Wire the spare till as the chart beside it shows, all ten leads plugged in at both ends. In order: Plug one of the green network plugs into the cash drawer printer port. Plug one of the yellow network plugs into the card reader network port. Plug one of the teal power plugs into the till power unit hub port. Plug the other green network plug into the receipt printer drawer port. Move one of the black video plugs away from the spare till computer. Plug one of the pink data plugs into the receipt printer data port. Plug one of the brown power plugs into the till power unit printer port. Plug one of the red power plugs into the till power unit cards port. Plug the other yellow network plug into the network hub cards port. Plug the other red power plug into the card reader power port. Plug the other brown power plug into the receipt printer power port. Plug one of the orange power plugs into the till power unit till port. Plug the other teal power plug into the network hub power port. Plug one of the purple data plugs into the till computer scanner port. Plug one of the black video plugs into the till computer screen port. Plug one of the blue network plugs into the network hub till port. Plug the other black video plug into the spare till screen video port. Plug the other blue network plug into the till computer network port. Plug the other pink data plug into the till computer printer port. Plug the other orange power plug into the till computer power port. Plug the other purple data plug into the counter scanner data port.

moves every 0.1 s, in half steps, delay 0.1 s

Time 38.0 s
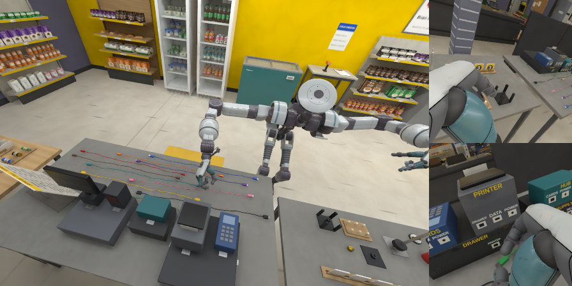C542 R511719393547570447426498432011t524536633i526581635m509555593e518676554 L799668415432564535545500589085t521514652i522371653m508446593e859668526

hold
hold
hold
R500500500
hold
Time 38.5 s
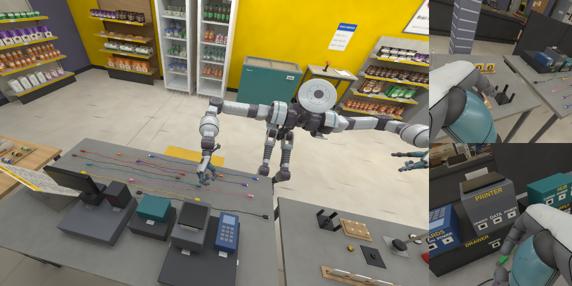C542 R512716396548570447427498432011t524536633i526581635m509555593e518674556 L799668415432564535545500589085t521514652i522371653m508446593e859668526

B503497500
B507494500
B507494501
hold
hold
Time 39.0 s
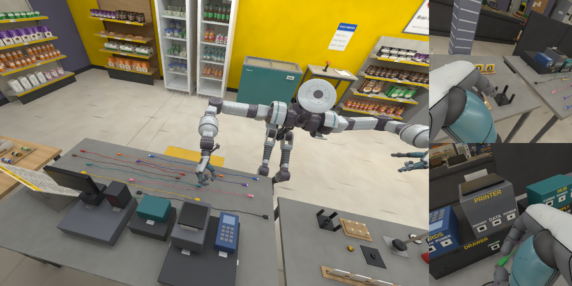C542 R510716394548570447427499432011t524536633i526581635m509555593e516674554 L797668413432564535545500589085t521514652i522371653m508446593e857668524

hold
hold
hold
hold
hold
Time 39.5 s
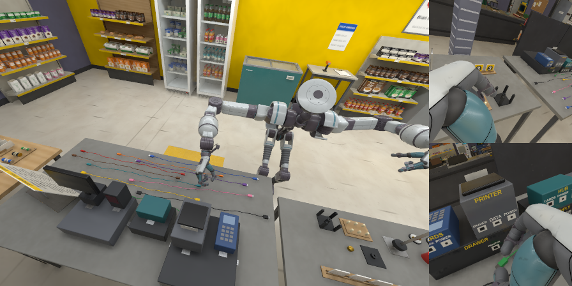C542 R510715394548570447427498432011t524536633i526581635m509555593e516674555 L798668413432564535545500589085t521514652i522371653m508446593e857668524

hold
hold
hold
R496502494500506500500t501497500i500502500
R492502488500514500500t500497500
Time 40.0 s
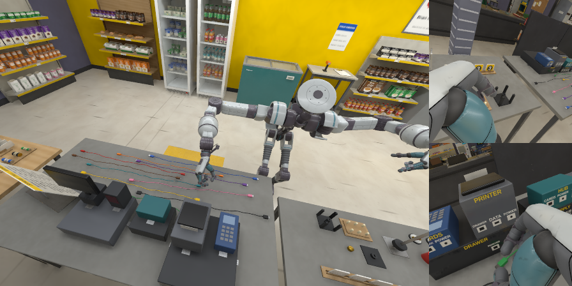C542 R510716394548570447427499432011t524536633i526581635m509555593e516674555 L798668413432564535545500589085t521514652i522371653m508446593e857668524

R491502481500522500500
R489504475501530498500
R486510467501534498500
R484518462500536500500
R487534457500536500500
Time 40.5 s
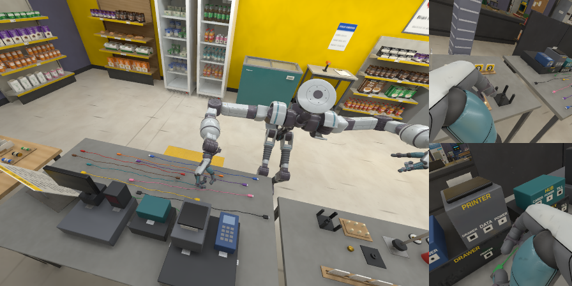C542 R507717387536570438414500450015t524533633i526583635m509555593e515678548 L798668413432564535545500589085t521514652i522371653m508446593e857668524

R489550457500532500500
R495566463499520502500
R500574471499510502500
R502576477
R501570478
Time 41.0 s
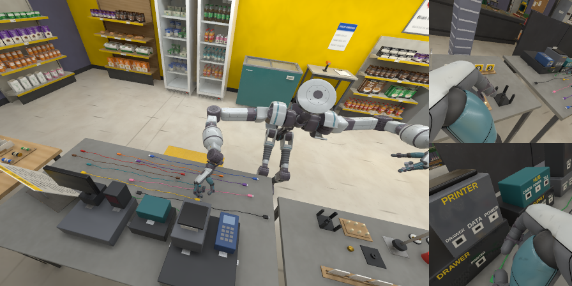C542 R504730379524569432406500466015t524533633i526583635m509555593e515686539 L797668413432564535545500589085t521514652i522371653m508446593e857668524

R503560484
R501546487
R501526494
hold
hold
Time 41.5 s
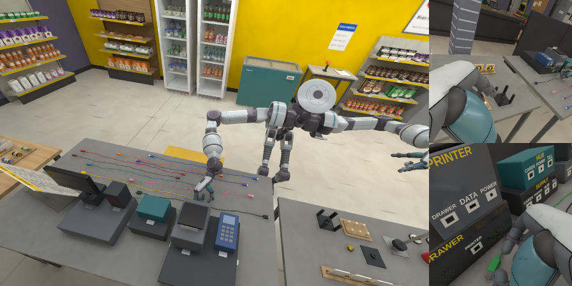C542 R505743375524569432406500467015t524533633i526583635m509555593e516692534 L797668413432564535545500589085t521514652i522371653m508446593e857668524

hold
R508508484t500497500i499504500e501504483
R513518466t500496500
R518528451
R519534449
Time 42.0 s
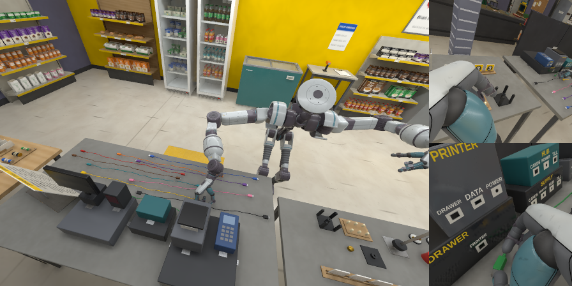C542 R506745371524569432406500467020t524530633i525586636m509555593e516693531 L798667413432564535545500589085t521514652i522371653m508446593e857667524

R516532457
R512532468500502500500
R506528483
R505526489
hold
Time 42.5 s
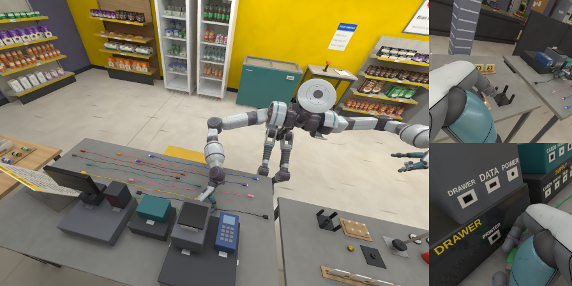C542 R509751362523569432405499467020t524530633i525587635m508555593e518701522 L798667413432564535545500589085t521514652i522371653m508446593e857667524

hold
hold
hold
Ri500501500m500500501
Rt500502500i500498500
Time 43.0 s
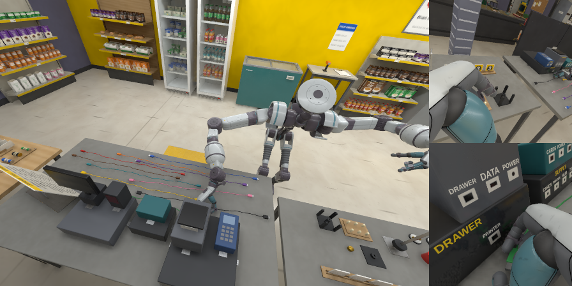C542 R509752362522570432405498468020t524530633i525586635m508555592e518702521 L798668414432564535545500589085t521514652i522371653m508446593e857667524

R503514497t500505500i500495500
R504508500500498496500
R504504502500494496500i500495500
R499502506500488496500t500502500
R495504511501478498500
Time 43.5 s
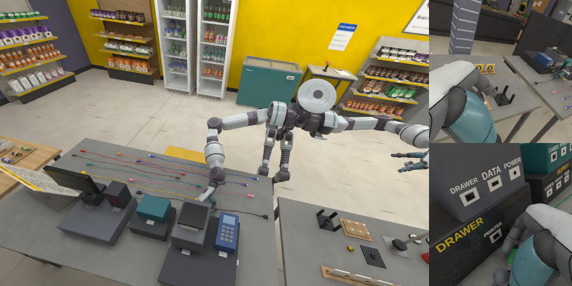C542 R509752362524570432406499466013t524534633i526582635m508554593e518701522 L798668413432564535545500589085t521514652i522371653m508446593e857667524

R491504514501470498500t500497500
R490504517501466498500t501503499i501494498m500500498
R486504520499464497500t501509497i502489496m500499496
R487504518499466497500t501514495i502487494
R486502516499468497500t500498501i499505502m500500502
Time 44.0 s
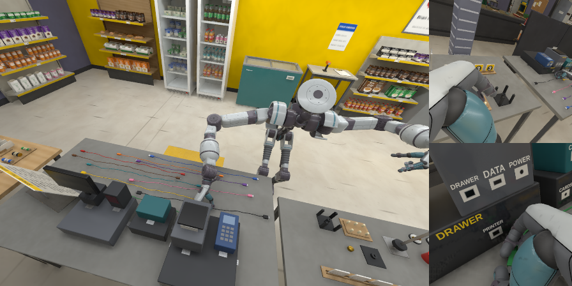C542 R508752366541570442419499442003t525540631i527573632m508554590e517696525 L798668413432564535545500589085t521514652i522371653m508446593e857667524

R489502515501470498500t499493503i498511504
R490502513501470498500t498490504i497514505
R491506511501468498500i498511504
R491508511501466498500t499499500
R491508511501462498500t500501500i498506503
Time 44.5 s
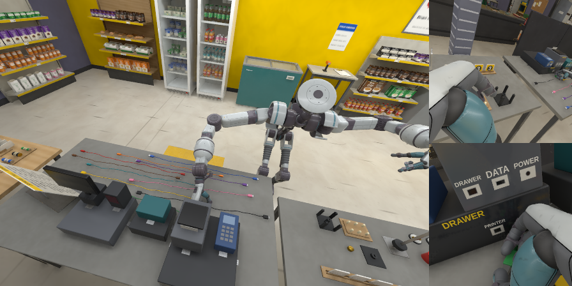C542 R507751370557570456439500421013t524535634i526582635m508554593e517697524 L798668413432564535545500589085t521514652i522371653m508446593e857667524

R491508509501458498500
R492508507501458498500
R492510507501458498500i499501502
R492510507501458498500
R494510508501458498500i499498501
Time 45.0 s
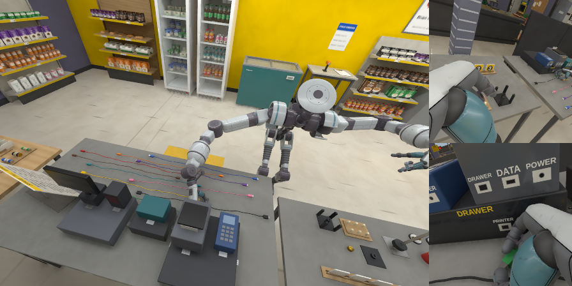C542 R505751372568570478470499404014t524536634i525586637m508554593e521705512 L798668413432564535545500589085t521514652i522371653m508446593e857667524

R496510509503458499500i500496500
R496510509503462499500i500495499
R497510507504466500500i500495499
R497510505504474500500i500495499
R500512504503484499500i500496499
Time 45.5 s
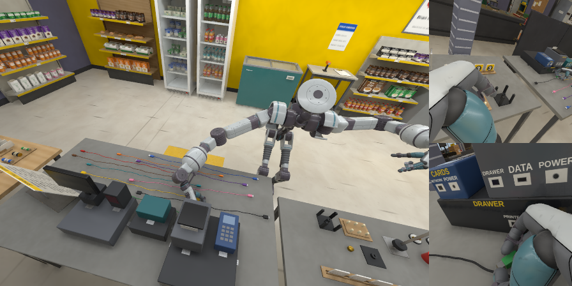C542 R505751375572570498498499400012t524536634i526582636m508554593e526707496 L798668413432564535545500589085t521514652i522371653m508446593e857667524

R500512504503492499500
R500512504
hold
hold
R499496502t500498500i499501500
R497480501500500500500t500497500i499502500m500501501
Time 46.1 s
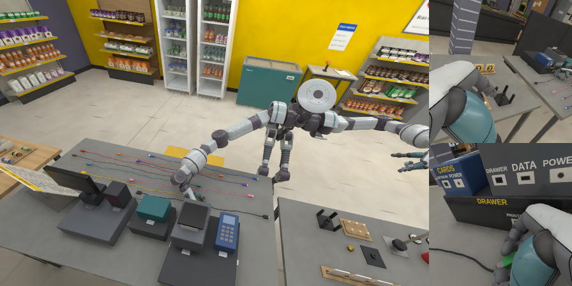C542 R505752375572570502503499400011t524536634i526580635m508554592e529707489 L798668413432564535545500589085t521514652i522371653m508446593e857667524

R485468500i499503500
R470464499i500502500
R460472497
R453482498502500501500m500499500
R455490497
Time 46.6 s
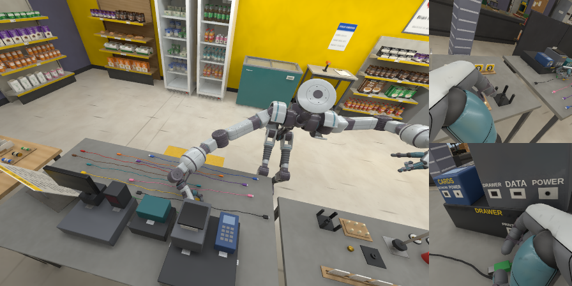C542 R500745375572569501503499400015t524533634i526583635m508555593e530703484 L797667413432564535545500589085t521514652i522371653m508446593e857667524

R468490498e554440386
R487492499i499503500e546452413
Ri498505500e525474456
R503498497504498502500i498506501
Ri499507501
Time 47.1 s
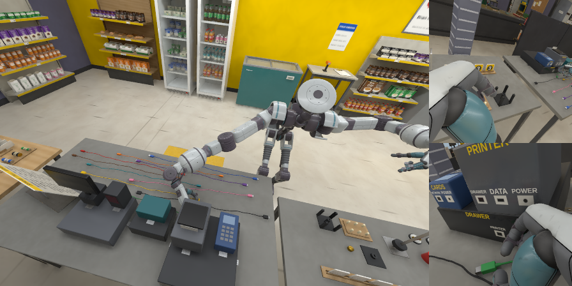C542 R493744376572570501503498400013t524533634i526579635m508554593e539693465 L798668413432564535545500589085t521514652i522371653m508446593e857667524

Ri498508501
hold
R503500497502498501500t500503500i499502501e493502510
R504498500500496504500t500503499i500498499e463514556
R514494509499492511500t501507498i501494498m500500497e439524604
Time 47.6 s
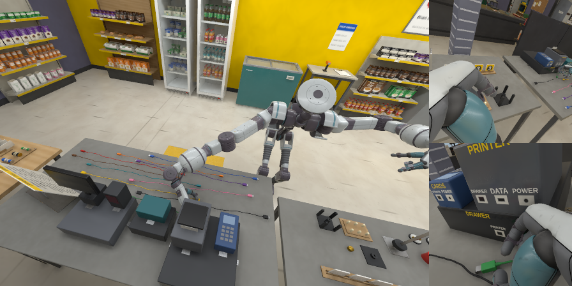C542 R493744376571570502503499400013t524534634i526580635m509554593e538693466 L798668413432564535545500589085t521514652i522371653m508446593e857667524

R521490521496488518500t500501500i500501500m500501500e434518619
R525486527492486523500
R526490521489482528500m500500502
R527496508490480531500
R525502494489480533500
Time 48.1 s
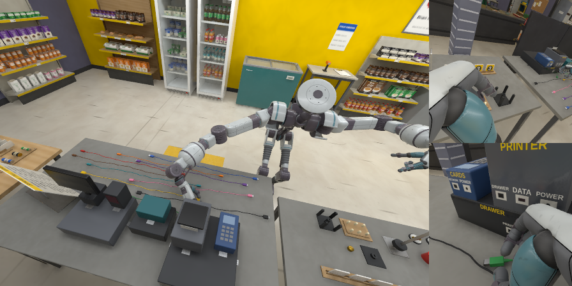C542 R497742380558581506514497401010t524536633i526580635m509555593e525696490 L797667413432564535545500589085t521514652i522371653m508446593e857667524

R522506490489480533500
R521506488489480533500
R520506489489480533500
R523506489489480533500
R523506489489480533500
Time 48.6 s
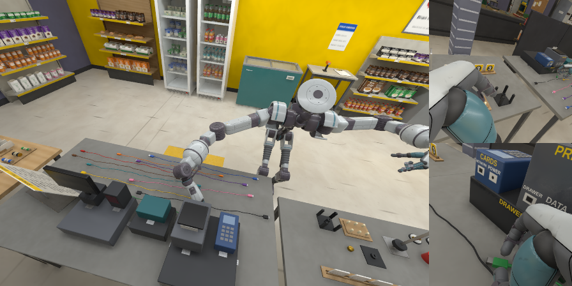C542 R501743377531595506533495406010t524536633i526580635m509554593e523694496 L797668413432564535545500589085t521514652i522371653m508446593e857667524

R519510487490480531500e495490515
R516516485489482528500e496492509
R510526483492484523500
R504536482494488517500
R500538487498494510500
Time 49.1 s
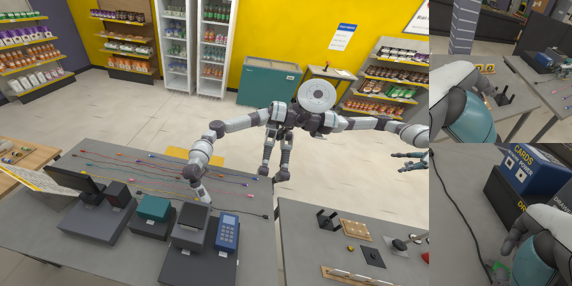C542 R505748373503600501550499413010t524536633i526580635m509554593e522693498 L798668413432564535545500589085t521514652i522371653m508446593e857667524

R499530493497498505500
R500522500
R500518500
R500512500
hold
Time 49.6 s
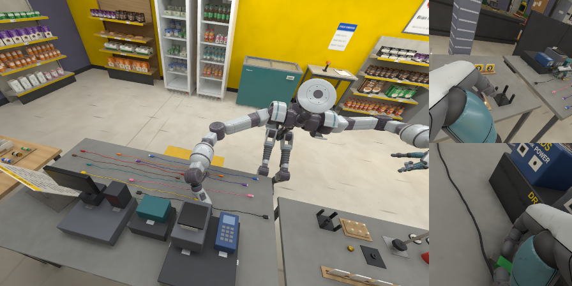C542 R504754372500600500551500414010t524537633i526580635m509554593e523695498 L797667413432564535545500589085t521514652i522371653m508446593e857667524

hold
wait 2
R500504500t500500501i500498501
R500502500i500496501
R500502500i500495500
R500502500i501495500
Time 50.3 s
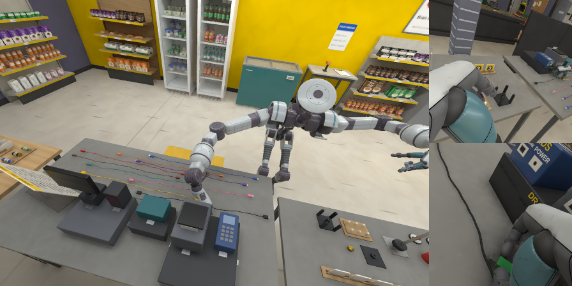C542 R504754372500600500551500414009t524536633i526577636m509554593e523695498 L798668413432564535545500589085t521514652i522371653m508446593e857667524

Ri501495500
Ri500495500
R500502500500506500500i500495500
R501500503500514500500t501510497i501492496m500500498
R502500505500522500500t502520492i503484490m500499496
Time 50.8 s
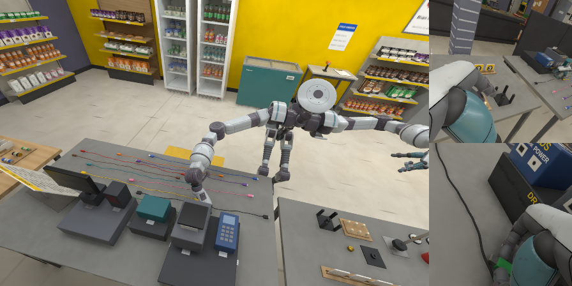C542 R504754372499600500549500413006t523536634i527571636m509554593e522695498 L798668413432564535545500589085t521514652i522371653m508446593e857667524

R504500506498528499500t504527487i505478485
R504500506498532499500m500500496
R504500506498534499500m500500496e487484538
R505500504500536500500i503477484m500500496
R505500504500536500500t507525487i505476484m500500496
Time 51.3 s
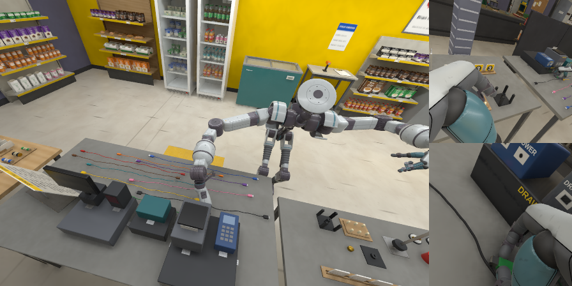C542 R505753373500600500525500403002t521540633i527571636m509554587e520693506 L797668413432564535545500589085t521514652i522371653m508446593e857667524

R505502504500536500500
R505500504500534500500i505475483m500500496
R505502504500532500500
R505502504499528502500t507526487m500501497
R503502503499522502500
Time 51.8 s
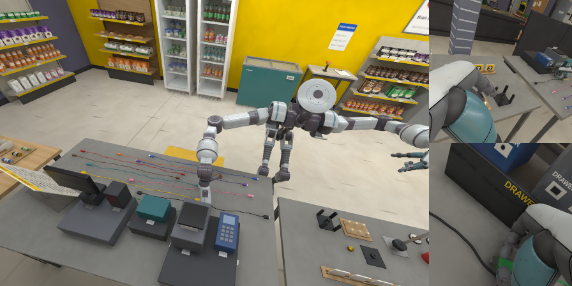C542 R506753374500600500492500400002t521540633i527571637m509554581e518690512 L797668413432564535545500589085t521514652i522371653m508446593e857667524

R504502502500516500500
R502502501500508500500m500501498
hold
hold
Rt507525487i505475483
Rt506519491i504482488m500500503
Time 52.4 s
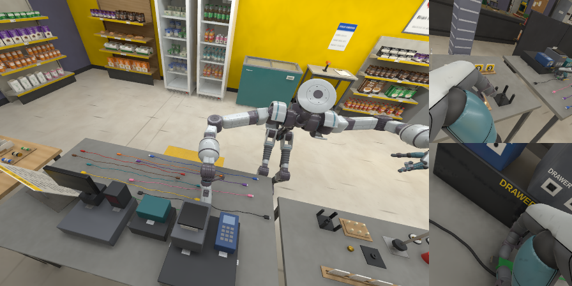C542 R507753375500600500485500401002t521540633i527571637m509556578e518690513 L797668413432564535545500589085t521514652i522371653m508446593e857667524

Rt504507497i500497495m500500507
Rt504498500i500507498m500499513
Rt503496500i499509499
Rt502495501i499508500m500500507
Ri499504500
